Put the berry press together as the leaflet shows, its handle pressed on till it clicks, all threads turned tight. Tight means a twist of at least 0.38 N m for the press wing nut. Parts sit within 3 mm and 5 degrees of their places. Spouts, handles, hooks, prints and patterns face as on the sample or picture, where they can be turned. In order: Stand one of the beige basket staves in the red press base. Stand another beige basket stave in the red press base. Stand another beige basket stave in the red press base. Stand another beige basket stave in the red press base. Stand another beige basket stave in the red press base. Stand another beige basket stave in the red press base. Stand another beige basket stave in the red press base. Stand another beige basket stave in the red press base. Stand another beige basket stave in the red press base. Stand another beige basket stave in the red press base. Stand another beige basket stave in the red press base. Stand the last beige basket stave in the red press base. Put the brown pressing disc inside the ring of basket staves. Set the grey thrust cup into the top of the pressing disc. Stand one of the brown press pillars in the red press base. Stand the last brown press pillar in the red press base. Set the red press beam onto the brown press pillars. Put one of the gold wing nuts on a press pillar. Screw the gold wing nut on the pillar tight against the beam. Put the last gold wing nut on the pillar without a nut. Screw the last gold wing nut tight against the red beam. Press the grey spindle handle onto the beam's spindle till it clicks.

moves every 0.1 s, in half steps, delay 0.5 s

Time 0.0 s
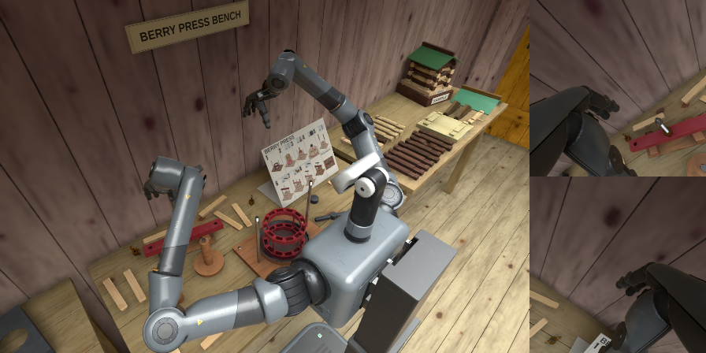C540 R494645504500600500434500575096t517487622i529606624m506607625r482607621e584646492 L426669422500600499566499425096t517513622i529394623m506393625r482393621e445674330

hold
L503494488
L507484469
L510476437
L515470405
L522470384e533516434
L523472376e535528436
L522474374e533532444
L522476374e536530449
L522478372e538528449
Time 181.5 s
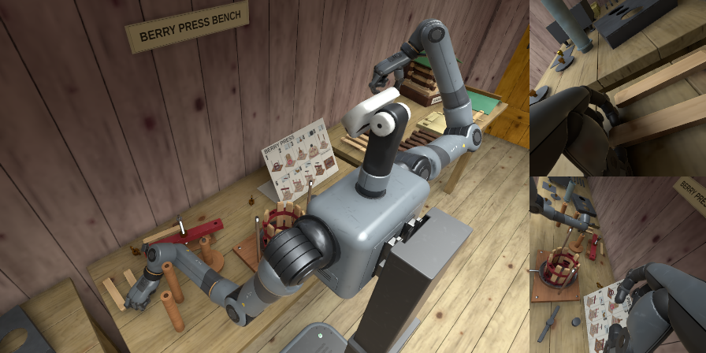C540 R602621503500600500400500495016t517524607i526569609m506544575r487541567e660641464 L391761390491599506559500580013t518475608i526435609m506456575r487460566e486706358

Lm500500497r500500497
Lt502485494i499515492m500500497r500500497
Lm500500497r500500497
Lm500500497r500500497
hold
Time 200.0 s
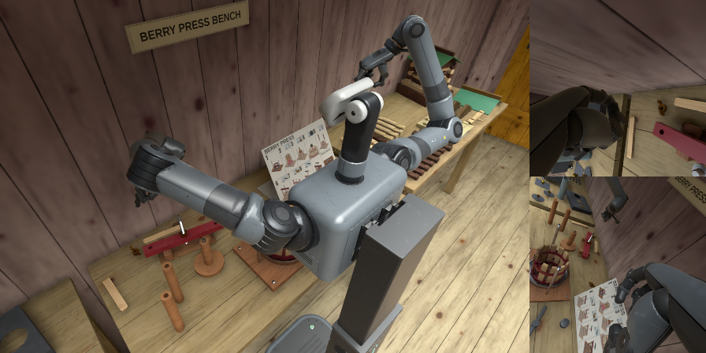C540 R591621515500600500400500495016t517524607i526569609m506544575r487541567e651641475 L402695444507592461600493500000t536423594i530390620m506459565r487463560e440605384

R494534507e500532500 L495536505e500532500
R498542502e500540500 L500542502e500540502
R503550497e500548498 L503550497e499546504
R503548497e500548498 L503548497e500546502
R502542498e500544500 L500542500e500544500
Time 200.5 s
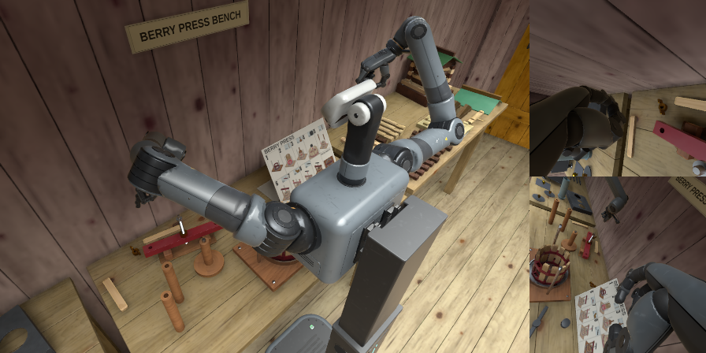C540 R593623513500600500400500495016t517524607i526569609m506544575r487541567e651643475 L403697442506592461600494500000t536423594i530390620m506459565r487463560e440607384

R500542502e500542500 L500542502e500542500
R498540502e500540500 L498540502e500540500
R498540500e500540500 L500540500e500540500
R500540498e500540500 L500540498e500540500
R502540498e500540500 L500540498e500542500
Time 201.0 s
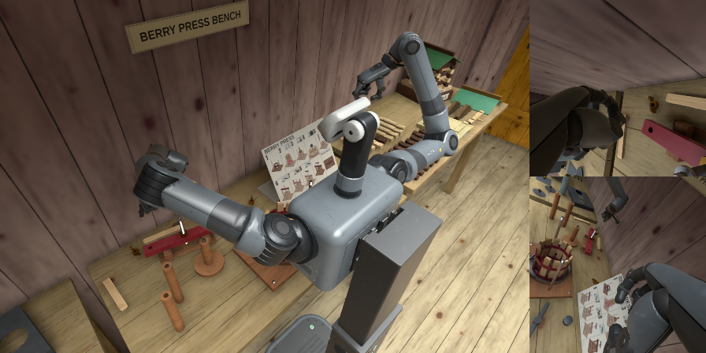C540 R593635513500600500400500495016t517524607i526569609m506544575r487541567e651656474 L403709442506592461600493500000t536423594i530390620m506459565r487463560e440619385

R500542500e500542500 L500540500e500542500
R500540500e500540502 L500538500e500540498
R500540500e500542500 L500542500e500542500
R500540500e500542500 L500542500e500542500
R500540500e500540500 L500540500e500542500
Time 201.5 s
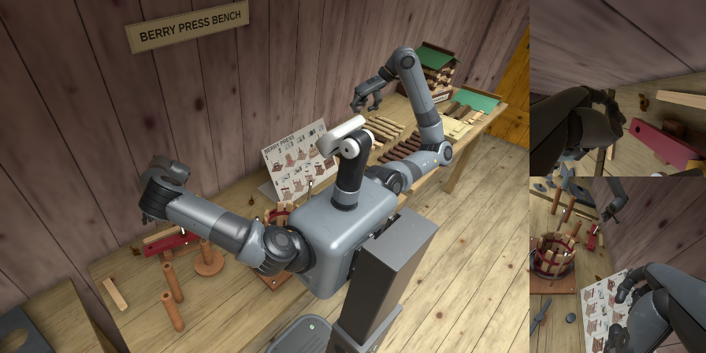C540 R592647513500600500400500495016t517524607i526569609m506544575r487541567e651667474 L403721442506592461600493500000t536423594i530390620m506459565r487463560e440630385

R500532500e500534502 L500532500e501538496
R500520500e497524503 L500520500e501528496
hold
hold
hold
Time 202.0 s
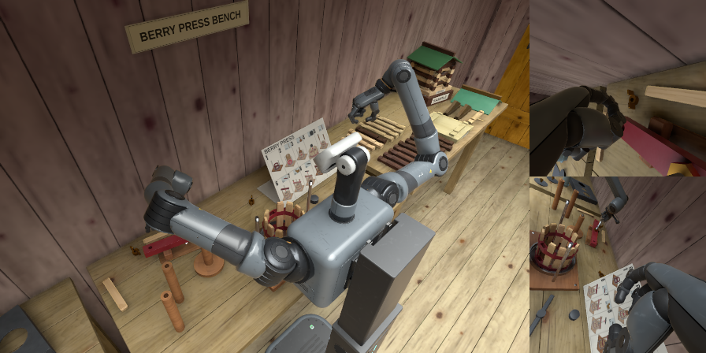C540 R592658514500600500400500495016t517524607i526569609m506544575r487541567e651678474 L403732443506592461600493500000t536423594i530390620m506459565r487463560e440641385

R500502498
hold
L495508505
L478528524
L464546541
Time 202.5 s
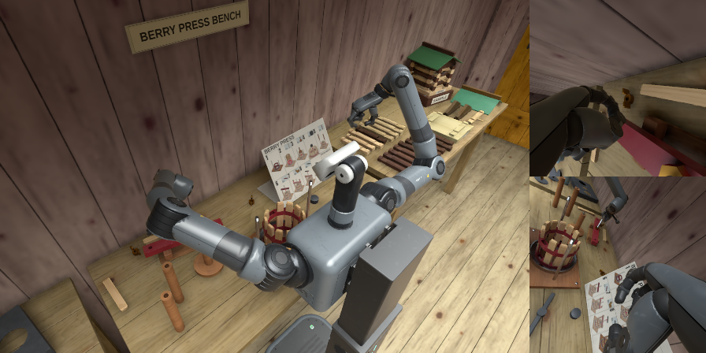C540 R592660514500600500400500495016t517524607i526569609m506544575r487541567e651681475 L403734443506592461600493500000t536423594i530390620m506459565r487463560e440645384

L461548545
L467538536
L484520519502500502500
hold
hold
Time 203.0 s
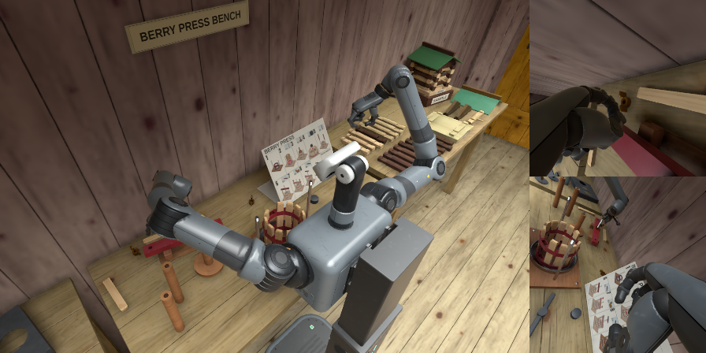C540 R592661513500600500400500495016t517524607i526569609m506544575r487541567e651681475 L398740447506592461600493501000t536423594i530390620m506459565r487463560e440650390

L500500498
L498506500
L498522500
L500536500
L502536500
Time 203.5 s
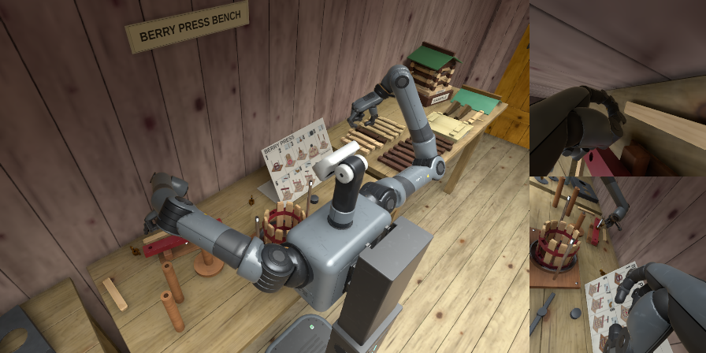C540 R592661513500600500400500495016t517524607i526569609m506544575r487541567e651681475 L394745452506592461600494501000t536423594i530390620m506459565r487463560e440656396

L500530500
L500522500
L500516500
hold
Li500501501
